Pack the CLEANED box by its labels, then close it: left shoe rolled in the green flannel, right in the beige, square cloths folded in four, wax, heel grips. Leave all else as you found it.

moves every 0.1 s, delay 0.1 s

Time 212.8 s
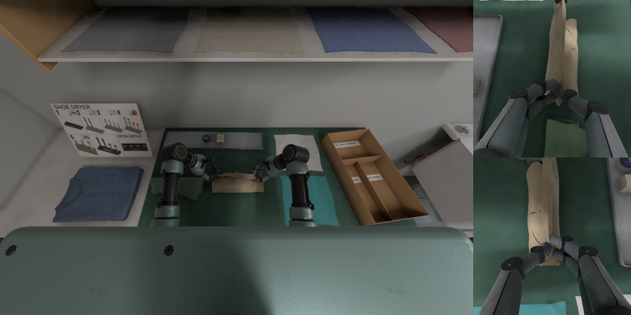C560 R525670325452587508499491600000t500491646i512505647m488506647e552626243 L475668327551585509501509400000t500513644i512501645m488501645e446626244 E500560

R499507482503499501500 L498505481
R498507482503500501500 L498505482503500500500
R498508483503500501500 L498505483503500500500
R499508484503500501500 L499506483503501499500
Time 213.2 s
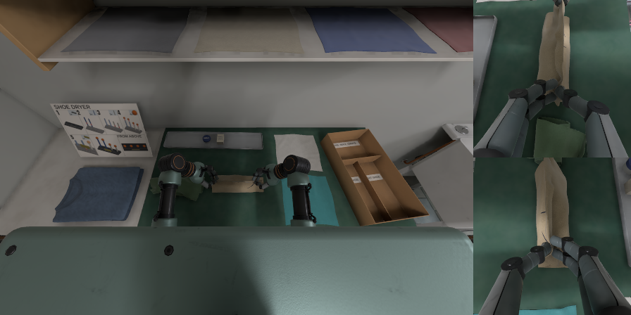C560 R524673318450586511499487599000t500491646i512505647m488506647e552626234 L475670320552585512501513401000t500513644i512501645m488501645e446626235 E500560

R500508486503500501500 L499506486503501499500
R500508488504500500500 L499507487504500500500
R499509489504500500500 L499507489504500500500
R499509489504500500500 L499507489504500500500
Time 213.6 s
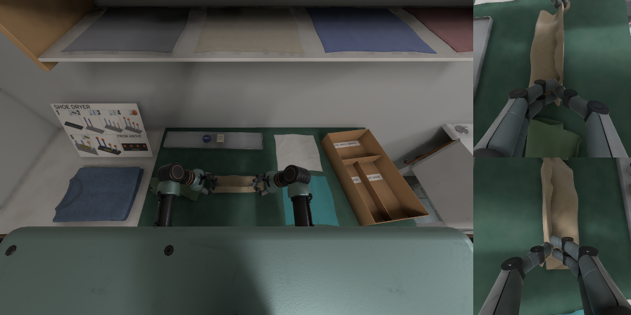C560 R524676313450585515499482598000t500491646i512505647m488506647e552625226 L474673315552584516501518402000t500512644i512501645m488501645e445625227 E500560

R500509490504500500500 L499507490504500500500
R500508490504500500500 L499507490504500500500
R500507491504500500500 L500505492504500500500
R499506492503500500500 L500505492503500500500
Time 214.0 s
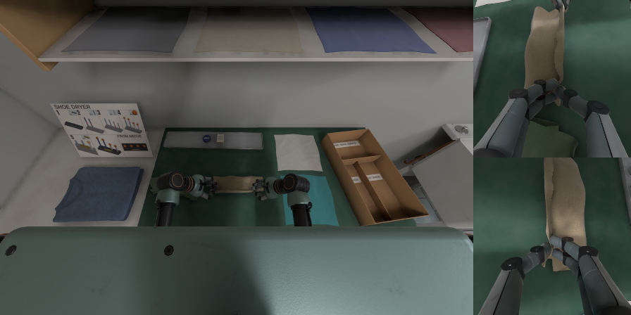C560 R524680310450584520499477597000t500491646i512505647m488506647e551624220 L474676311552583521501523403000t500512644i512500645m488501645e445624220 E500560

R499505494502500500500 L500503494502500500500
R500503496502500500500 L499502496502500500500
L499501498
hold
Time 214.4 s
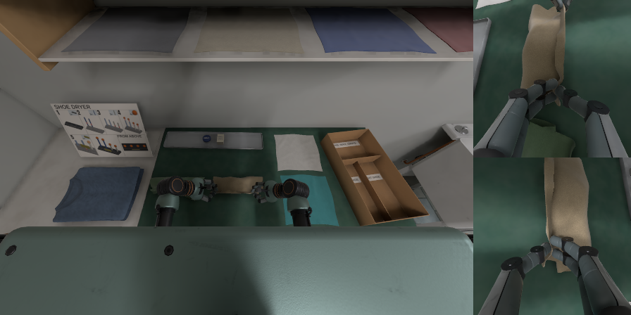C560 R524682308449583523499473596000t500491646i512505647m488506647e551623217 L474678310552582523501527404000t500512644i512500645m488501645e445623217 E500560

hold
hold
R500500499
hold
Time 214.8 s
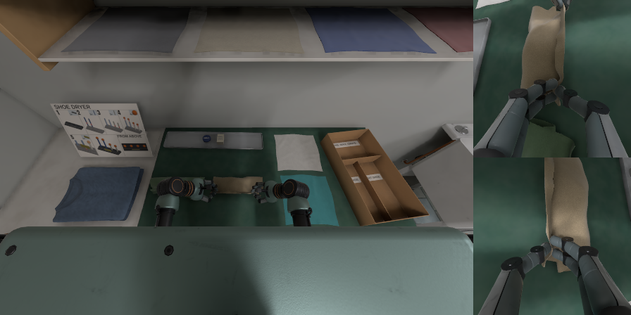C560 R524682308450583523499473596000t500491646i512505647m488506647e551623216 L474678309552582524501527404000t500512644i512500645m488501645e445623216 E500560

hold
R500500499501500501500 L500500498
R500501498 L500501497501500500500
R501502497502499501500 L500502496502501500500
R501502497503499502500 L500503495503501500500
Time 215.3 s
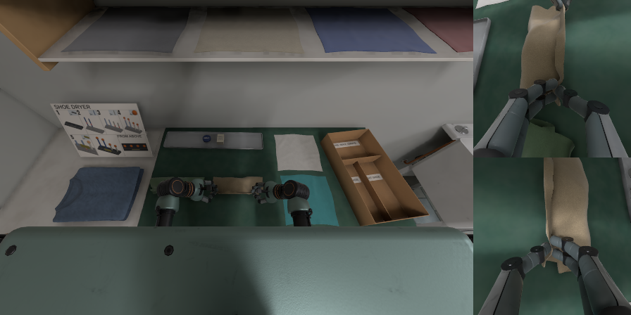C560 R524683308449583523499472596000t500491646i512505647m488506647e552622216 L474678309552582524501528404000t500512644i512501645m488501645e445623216 E500560

R501504496503499502500 L500504495503500499500
R501505496503500502500 L500505495504500499500
R500505496504500502500 L499506495504500500500
R500505496504499502500 L499506495504500500500
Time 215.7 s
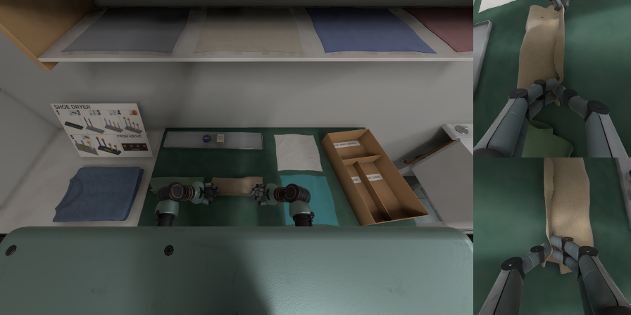C560 R524685307446580527499468595000t500491646i512505647m488506647e554622214 L474680307553580528501532405000t500512644i512500645m488501645e444622213 E500560

R501505497503499502500 L500505495503500499500
R501505498503499502500 L500505496503501499500
R500503498 L500504498
R500502498502500501500 L500502499501500500500
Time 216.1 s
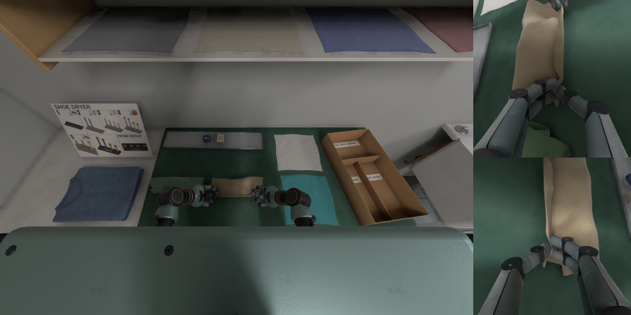C560 R524687306444577530499464593000t500491646i512505647m488506647e556622212 L474683306554578531501536407000t500512644i512500645m488501645e444621210 E500560

hold
hold
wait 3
R500500501
hold
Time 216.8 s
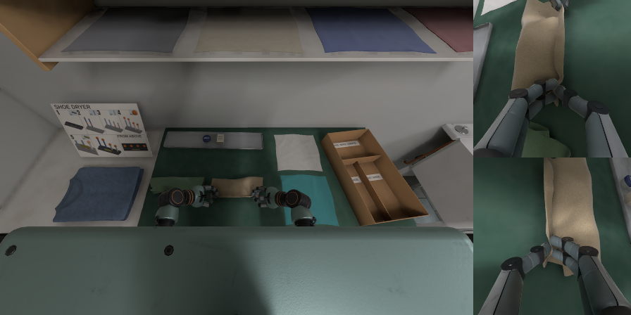C560 R524687306443576531499463593000t500491646i512505647m488506647e556621211 L474683306554578532501537407000t500512644i512501645m488501645e444621210 E500560

hold
hold
Rt500524486i500482490m500481490 Lt500482491i500513492m500512493
Rt500510493i500495495m500494495 Lt500493496i500500497m500499498
Rt500493498i500510499m500509499 Lt500505501i500484501m500484501
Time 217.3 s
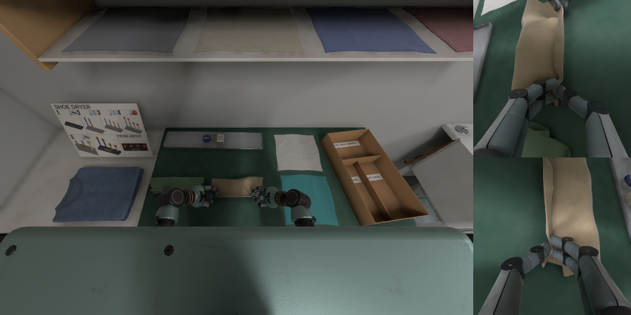C560 R524688306443576531499463593000t500491646i512505647m488506647e556622212 L474683306554578532501537407000t500513644i512500645m488500645e444621210 E500560

Rt500487500i500515500m500515500 Lt500510502i500480502m500480502
Rt500486501i500517501m500516501 Lt500512503i500480502m500480502
Rt500491501i500510501m500510501 L500500499t500507502i500489501m500489502
Rt500497500i500504500m500503500 Lt500502500i500496500m500496500
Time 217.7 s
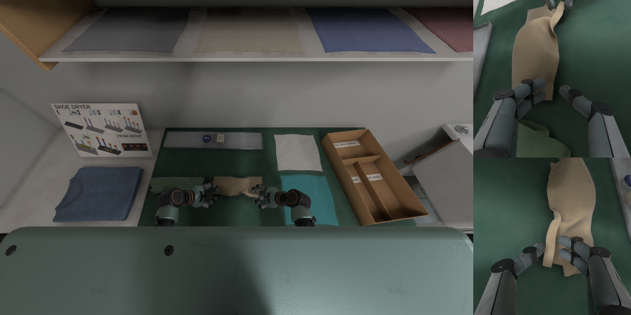C560 R524687306443576531499463593024t500479646i512520647m488520647e557622212 L474683306554578532501537407024t500522646i512480647m488480646e444621210 E500560

hold
Rt500501500 Li500501500
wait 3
L500499500
hold
L500499501
hold
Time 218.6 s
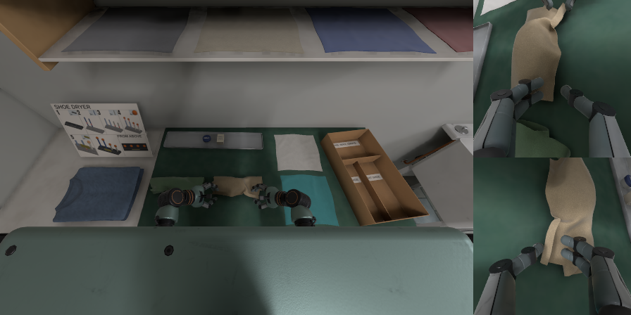C560 R524687306443576531499463593026t500478645i512521647m488521647e557622212 L474683306554578532501537407026t500522645i512479647m488479646e444621210 E500560

hold
L500500499
R501499499 L500499499
R502497498499500499500 L499497498
R503494498498500499500 L497494498498500501500
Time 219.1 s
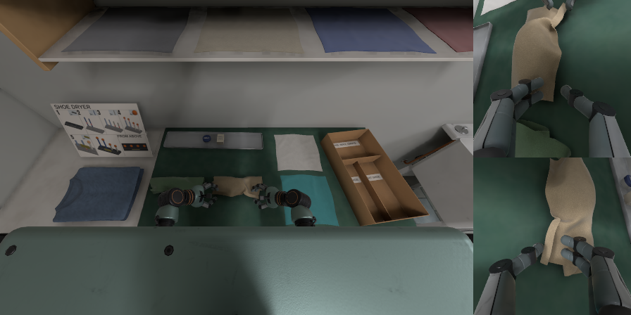C560 R524687306443577530499463593026t500478645i512521647m488521647e557622212 L474683306554578532501537407026t500522645i512479647m488479646e444621210 E500560

R504491498496501498500 L496491497497500502500
R506488498495501497500 L495488497495499503500
R508485499495501496500 L493487497494499504500
R510483500494501495500 L492485499494499504500
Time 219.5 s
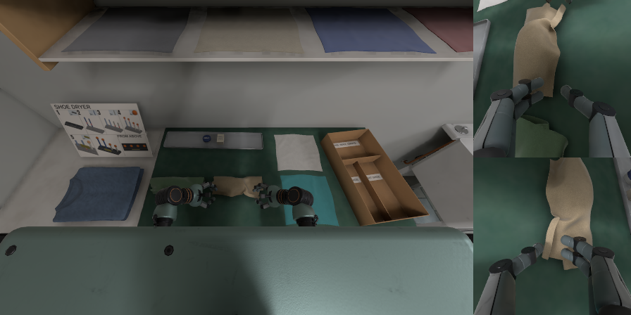C560 R526684305446580527499468595026t500478645i512521647m488521647e557622212 L472680305551581528501532405026t500522645i512479647m488479646e443621210 E500560

R510482502493501495500 L492484501494499504500
R510481505493501495500 L492484504493499504500
R510481507494501495500 L492485505493499504500
R510481508494501494500 L491484507493499505500
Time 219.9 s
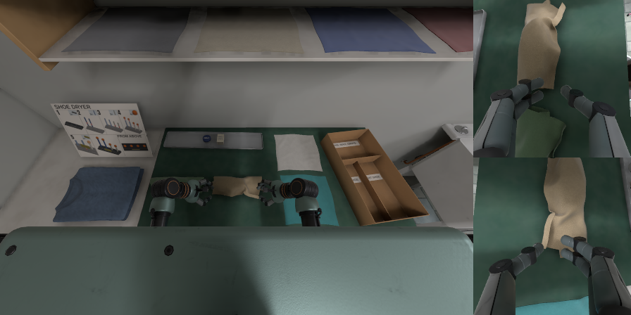C560 R530676306453586520499477597026t500478645i512522647m488521647e557623215 L469674306546586521501523403026t500522645i512479647m488479646e443622213 E500560

R509481508493501494500 L491485506493499505500
R509481508493501494500 L492484507494499504500
R509482507494501495500 L492486506494500504500
R509482507494501495500 L493486506494500504500
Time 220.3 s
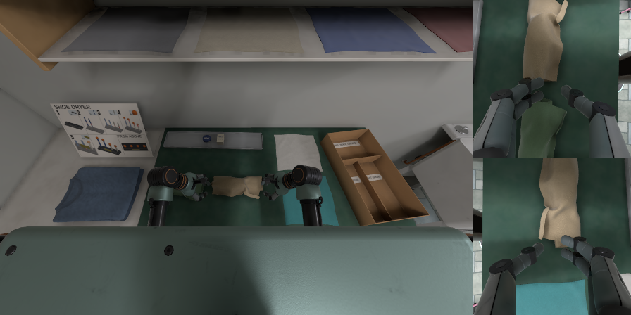C560 R535669309460591513499486599026t500478645i512522647m488521647e556625222 L465668308540591514501514401026t500522645i512479647m488479646e442624221 E500560

R509484506494500495500 L494487505494500504500
R507486506495500496500 L495488504495499503500
R505490504497500497500 L496491503496499502500
R503492502498501498500 L496494502498500502500
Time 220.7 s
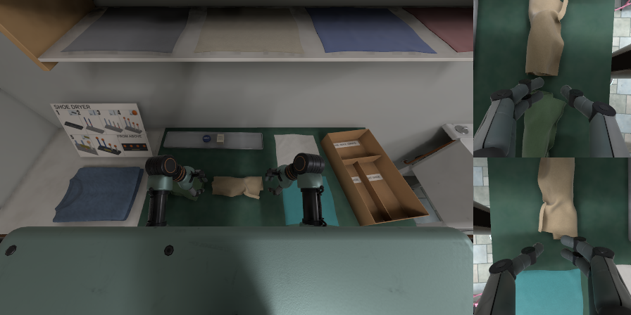C560 R538663312466594506499493600026t500478645i512522647m488521647e556626230 L463663310535593507501507400026t500522645i512479647m488479646e442626228 E500560

R502495500
hold
hold
hold
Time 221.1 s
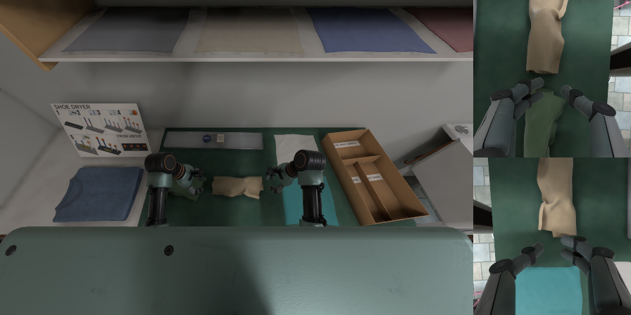C560 R539662313467594505500495600026t500478645i512522647m488521647e556626233 L462662311534594505501505400026t500522645i512479647m488479646e442626231 E500560

hold
B495505500
B486513500
B474523500
B465531501
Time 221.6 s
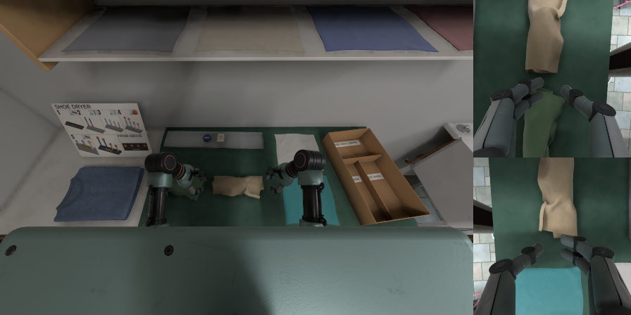C560 R538662312467594504499495600026t500478645i512522647m488521647e555626231 L461662310534594505501505400026t500522645i512479647m488479646e441626229 E500560

B457539501
R496498496500500499500 B453542501
B452543501
B453542501
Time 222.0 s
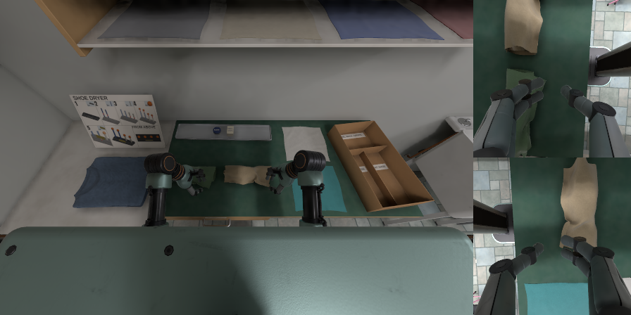C560 R539662312467594505499495600026t500478645i512522647m488521647e556626233 L462662311534594505501506400026t500522645i512479647m488479646e442626230 E500560

B456540500
L501499500 B463533500
B471526500
B482516501
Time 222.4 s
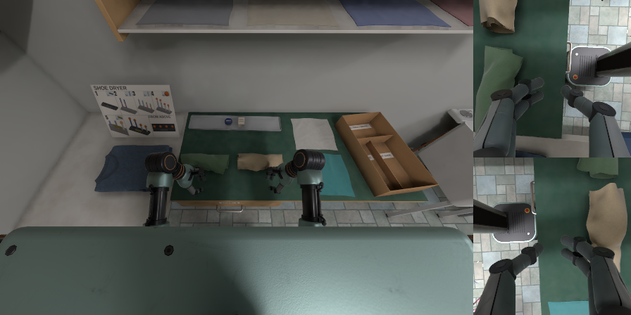C560 R539662313468595504499495600026t500478645i512522647m488521647e556626234 L462662311534594505501505400026t500522645i512479647m488479646e443626231 E500560

hold
R504501503
hold
hold
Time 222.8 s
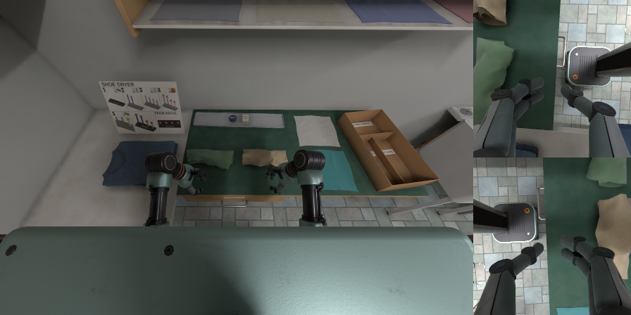C560 R539662313468595505499495600026t500478645i512522647m488521647e557626234 L462662312534594506501506400026t500522645i512479647m488479646e444626232 E500560

hold
hold
hold
hold
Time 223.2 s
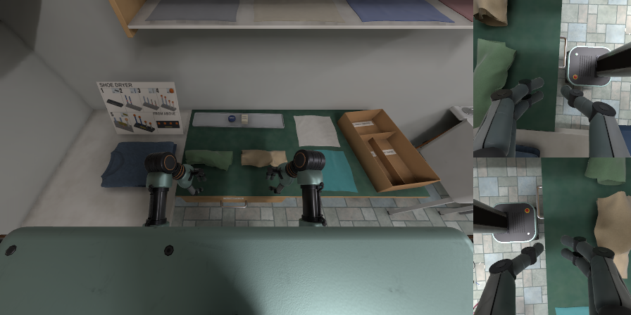C560 R539662312468595504499495600026t500478645i512522647m488521647e556626233 L462662311534594505501505400026t500522645i512479647m488479646e442626230 E500560

hold
hold
hold
R500499501t500491500i500508500m500508500 L499499502t500509500i500491500m500491500
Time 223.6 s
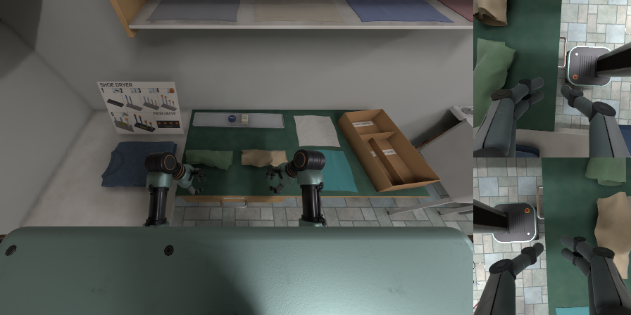C560 R539662312468594504499495600026t500478645i512522647m488521647e556626233 L462662311534594505501505400026t500522645i512479647m488479646e442626231 E500560

R499499505500500499500t500483500i500516500m500517500 L499499505500500501500t500517500i500483500m500483500
R500499511t500476500i500523500m500524500 L499499510t500524500i500476500m500476500
R500499515499500498500t500474500i500527500m500527500 L500498515499500502500t500526500i500473500m500473500
R500498519499500498500t500472500i500528500m500527500 L499498519499500503500t500525500i500472499m500473500
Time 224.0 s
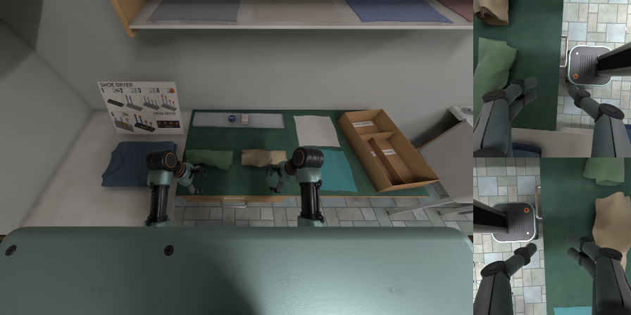C560 R539662315468595504499495600055t500463646i512535647m488536647e556626236 L462662314533594505501505400056t500537646i512465647m488464647e443626234 E500560

R499498521499500498500t500478500i500525499m500524499 L499498521499500503500t500523500i500476499m500476500
R500498522499500497500 L499498522499500503500
R500498522t500492499 L499498523499500503500t500507500
R500498523500500497500t500495499i500502500 L498498524499500503500t500503500
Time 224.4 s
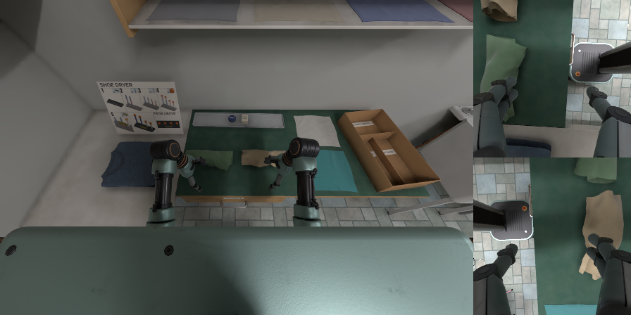C560 R539662323472596502499497600114t500434646i512566647m488565647e554626245 L461661322530595503500503400115t500566646i512435647m488434647e445626243 E500560

R500498524500500497500m500501500 L498498523499500503500
R499498523499500497500t500499500 L498498523500500503500
R499498524499500497500t500501500 L499498524500500503500
R500498523499500497500 L499498524499500503500
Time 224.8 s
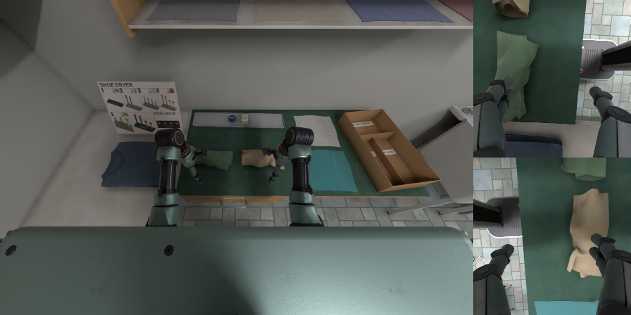C560 R538661333475597501499498600121t500430645i512568647m488568646e552624255 L460661332526597502500502400120t500569646i512433647m488432647e446625254 E500560

R500498523500500497500 L499499523499500504500
R499499523500500497500 L499499523500500505500
R499501523500501496500 L500500522500500505500
R498502522500501494500 L500502522500500506500
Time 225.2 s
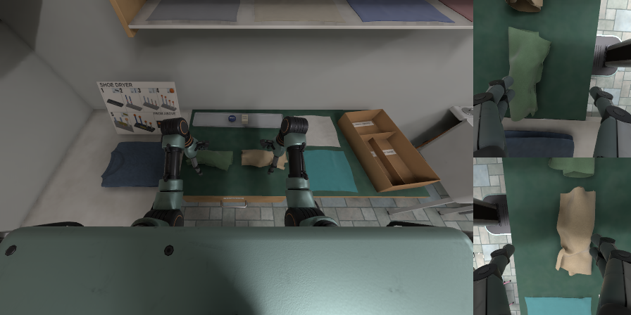C560 R538661343479598500499500600120t500431645i512568647m488568646e551621265 L460661342521598500500500400120t500569646i512433647m488432647e448622264 E500560

R497503521500500493500 L501504522500501507500
R497505521500500492500 L502505522500501508500
R497506520501500492500 L501505521501501508500
R497505518501500492500 L502505519501501508500
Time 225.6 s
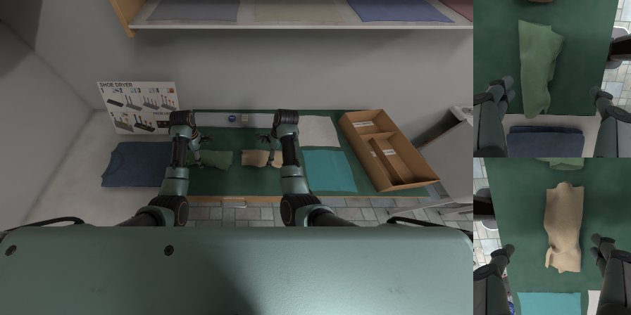C560 R538663352488599499499501600120t500431645i512568647m488568646e547617274 L460663351511599499499499400120t500569646i512433647m488432647e451618273 E500560

R498504515501500493500 L502504515501501507500
R498503511500500495500 L502503512501501505500
R498502507500500496500 L501502507501501504500
L500500503
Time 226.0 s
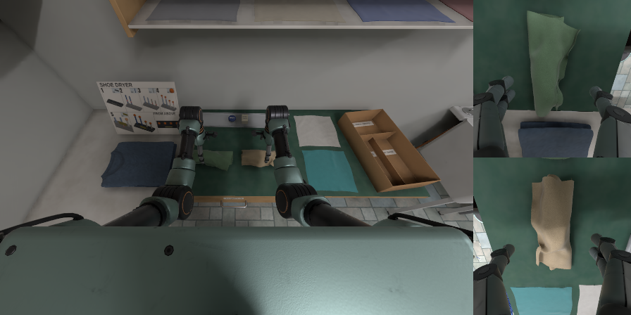C560 R537665359498600500499500600120t500431645i512568647m488568646e544613280 L460665358502600500498500400120t500569646i512433647m488432647e455614279 E500560

L500499500
L500499499500500500500
hold
hold
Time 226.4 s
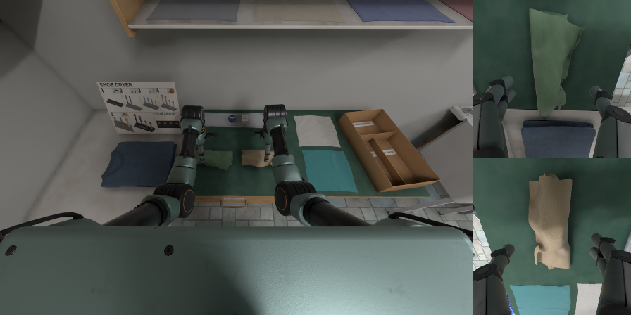C560 R537666360500600500499500600120t500431645i512568647m488568646e544612281 L460666359500600500497500400120t500569646i512433647m488432647e455613280 E500560

hold
hold
L499499498
hold
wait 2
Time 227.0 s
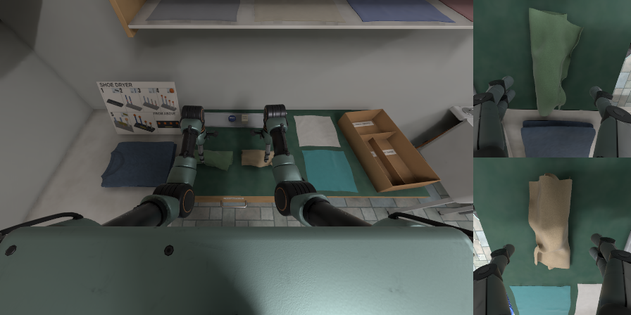C560 R536666360500600500499500600120t500431645i512568647m488568646e543612281 L460666359500600500497500400120t500569646i512433647m488432647e455613280 E500560

R500502499 L500501499
R500505499 L500505500
R500509499 L500509501
R499512500 L499512502500501500500
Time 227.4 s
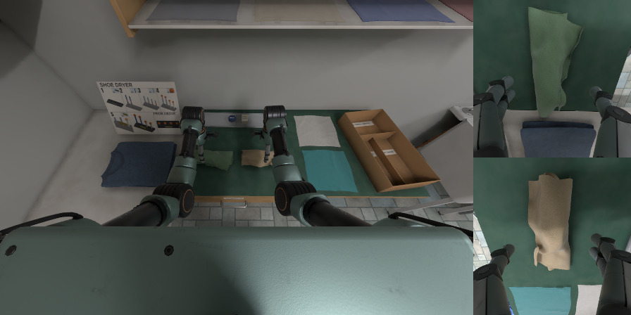C560 R536667360500600500499500600120t500431645i512568647m488568646e544612281 L460667359500600500497500400120t500569646i512433647m488432647e455613280 E500560

R499516500 L499515503
R499517500 L499518503
R500519500 L500519502500501500500
R500520500 L500520501
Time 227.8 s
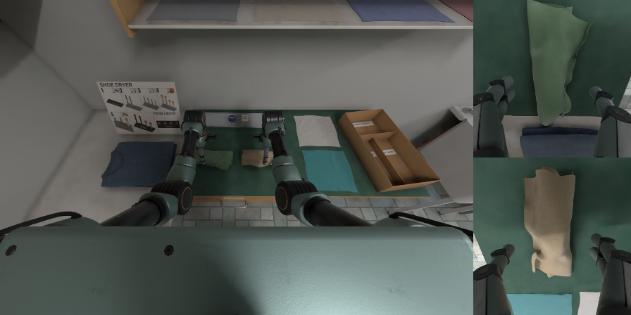C560 R536674361500600499499501600120t500431645i512568647m488568646e544612281 L460674361500600499496499400120t500569646i512433647m488432647e454612281 E500560

R500520500 L500519500
R500519500 L500519499
R500517499 L500517499
R500514498 L500514499
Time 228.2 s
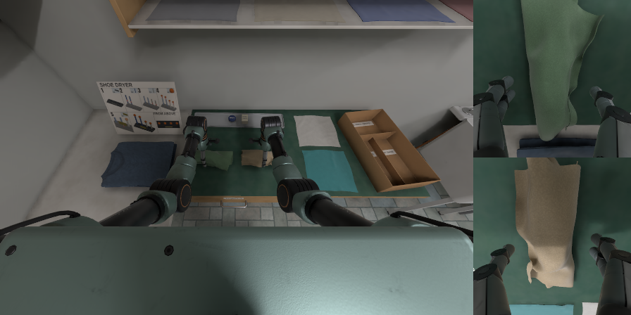C560 R536683361500600499499501600120t500431645i512568647m488568646e545611283 L460683361500600499495499400120t500569646i512433647m488432647e453611283 E500560

R500510499 L500511499
R500507499 L500507499
R500503499 L500503499
hold
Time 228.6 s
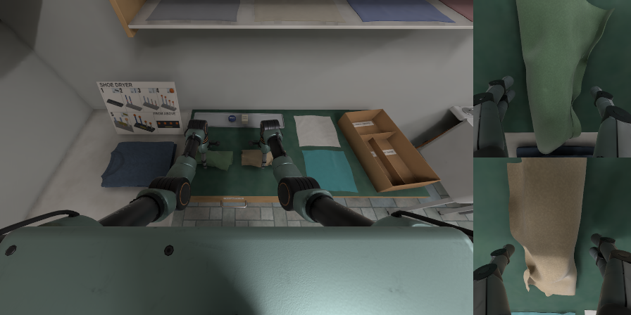C560 R536687361500600500499500600120t500431645i512568647m488568646e546610284 L460687361500600499495499400120t500569646i512433647m488432647e453611284 E500560

L500499499
hold
Rt500504500i500496500m500495500 Lt500495500i500504500m500503500
Rt500512500i500488500m500487500 Lt500487500i500512500m500511500
Li500512500
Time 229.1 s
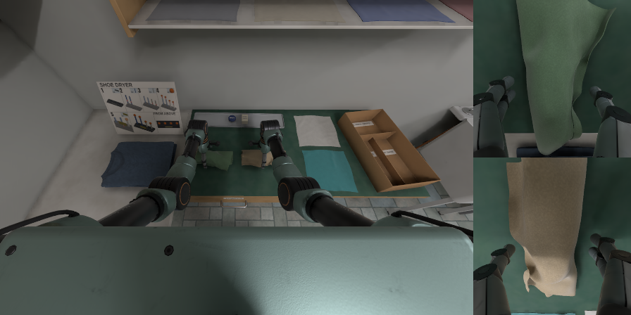C560 R536687361500600500499500600114t500434645i512565647m488565647e546610284 L460687362500600500495500400115t500566646i512435647m488434647e452611284 E500560

Rt500509500i500489500m500488500 Lt500492499i500512500m500510499
Rt500505500i500489500m500487500 Lt500495499i500512500m500510499
Rt500504500i500488500m500487500 Lt500496500i500512500m500511500
Rt500505500i500489500m500488500 Lt500495500i500512500m500512500
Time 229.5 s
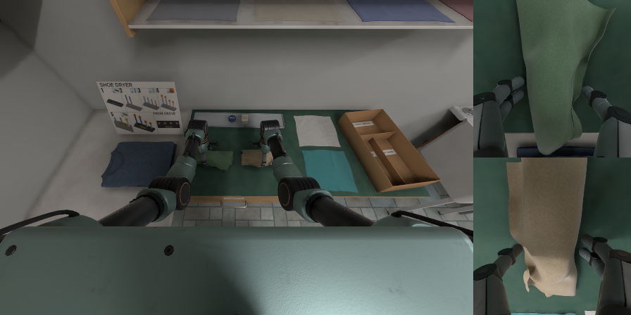C560 R536687361500600500499500600088t500445646i512551647m488549646e546610284 L460687362500600500495500400088t500555645i512451647m488448646e452611284 E500560

Rt500507500i500488500m500488500 Lt500493500i500512500m500513500
Rt500509500i500488500m500488500 Lt500491500i500512500m500512500
Rt500509500i500488500m500488500 Lt500491500i500512500m500512500
Rt500509500i500488500m500488500 Lt500491500i500512500m500512500
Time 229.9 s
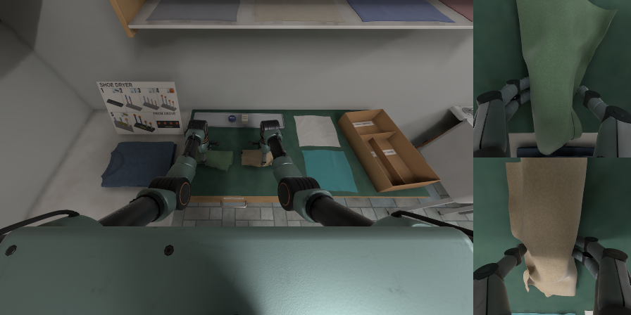C560 R536687361500600500499500600066t500453646i512537647m488536647e546610284 L460687362500600500495500400067t500547645i512463647m488462647e452611284 E500560

Rt500509500i500488500m500488500 Lt500491500i500512500m500512500
Rt500511500i500494500m500497500 Lt500488500i500507500m500511500
Rt500500499i500497499m500500499 Lt500495500i500504499m500504499
Rt500507499i500492498m500492498 Lt500487498i500510497m500510497
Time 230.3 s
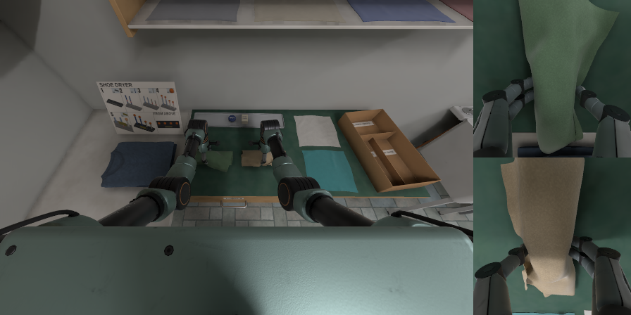C560 R536687361500600500499500600058t500458646i512532648m488534648e546610284 L460687362500600500495500400059t500543646i512467648m488467648e452611284 E500560

Rt500515497i500485496m500485496 Lt500479496i500517495m500516495
Rt500522496i500481495m500481496 Lt500478496i500518496m500518496
hold
hold
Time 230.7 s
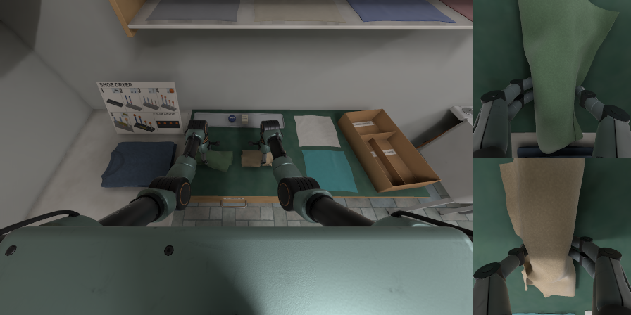C560 R536687361500600500499500600057t500457645i512530647m488532647e546610284 L460687362500600500495500400059t500543646i512467647m488467646e452611284 E500560

hold
hold
L500499498500500500500
hold
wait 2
